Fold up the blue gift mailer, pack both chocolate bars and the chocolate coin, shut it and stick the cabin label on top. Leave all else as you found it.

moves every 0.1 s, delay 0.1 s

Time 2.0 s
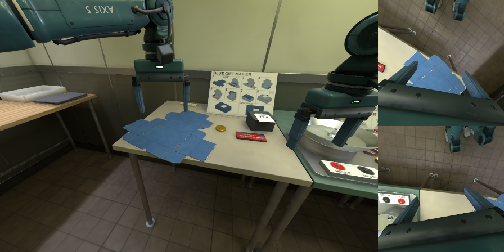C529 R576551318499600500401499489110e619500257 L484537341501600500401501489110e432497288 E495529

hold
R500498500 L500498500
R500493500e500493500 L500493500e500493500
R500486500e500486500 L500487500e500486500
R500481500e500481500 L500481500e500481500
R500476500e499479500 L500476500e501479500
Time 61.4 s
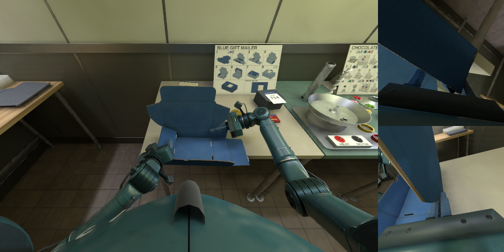C546 R524616357408540499499500600002e581599283 L474617339503543590409539484068e419613237 E500546

R499505499499499499500 L500497501513497491504
L499496501513498490500
R499505499 L499495501512498490504
L499495501511498489500
L499496501510498488500
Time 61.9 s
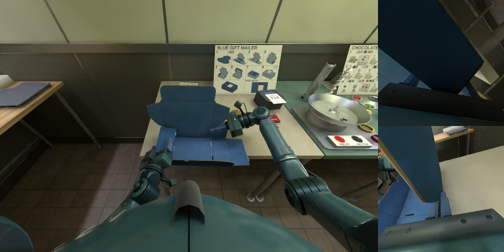C546 R524616357408540498498501600002e581598284 L473615339504520598419557491076e423614227 E500546

L499499501506499493500
hold
L500500501500500500500
hold
hold
R499505500498499499500 L495501506500501493491
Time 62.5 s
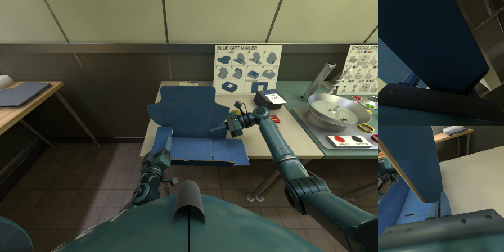C546 R524616357408540498498501600002e581598284 L473614339504513599424565495076e425614224 E500546

R499505501497499499500 L492502511501503487494e491499504
R499505500497499499500 L496503509500503496500e490499508
L504502504499502508500e494500510
L506501501499501508500e498500507
hold
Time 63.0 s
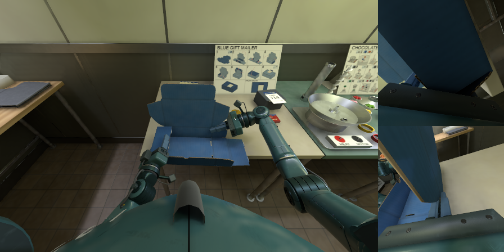C546 R524616358408540497499504600002e580598285 L472615342508513599426567498070e422613227 E500546

hold
hold
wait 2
L503502501498502506494
L505504501495503511490
L504504501491503511500
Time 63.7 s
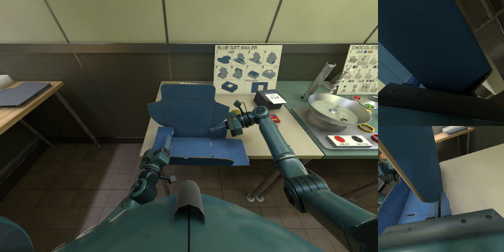C546 R524616358408540497499504600002e580598285 L473616342509517598420560497061e420613230 E500546

L502504500488502509497
L501505499487501509500
L501505498487501509494
L500505500487501508495e495497522
L499506502487502508494
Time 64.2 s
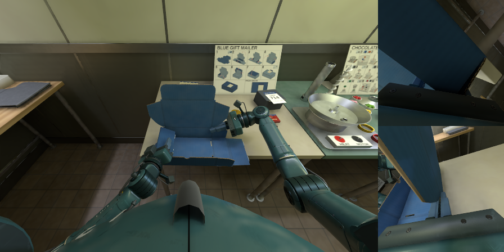C546 R524616358408540497498504600002e580598285 L474618341507540591411545487053e416612240 E500546

L498507503486503508500
L498507503486503509490
L497508505487503509500
L498507507488504509490
L496506508488504509492
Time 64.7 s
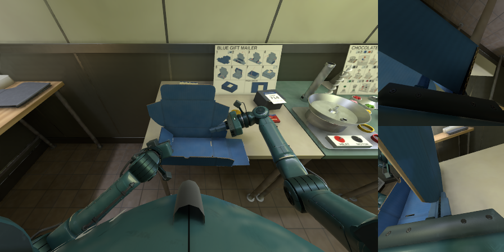C546 R523616358408540497499504600002e580598285 L473620343504562579405526485031e416610253 E500546

L497505507489505507500
L498504506493503505500
hold
L499502502
hold
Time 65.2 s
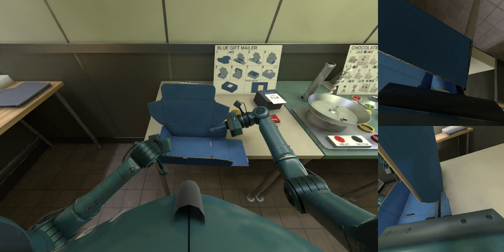C546 R523616358408540498499504600003e580598284 L472621344504570571402518487032e416608259 E500546

R500501501500500500500 L500501501500500500500
hold
hold
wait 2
L500504504495503503500
L500507507491507506500
